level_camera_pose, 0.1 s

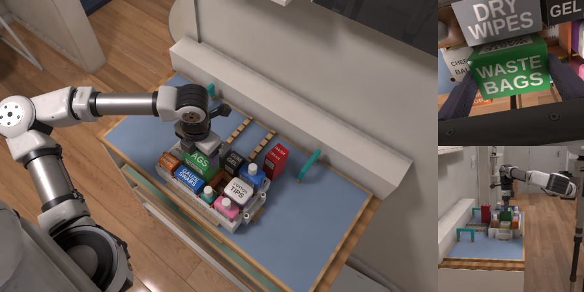R -70 759 419, 0 100 0, 77 0 -63, 82. Base. Camera 908, -2 86 51, 100 3 0
R483690355500600500577500437082 B500500500

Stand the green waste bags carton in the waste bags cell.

R483696355500600500577500437078
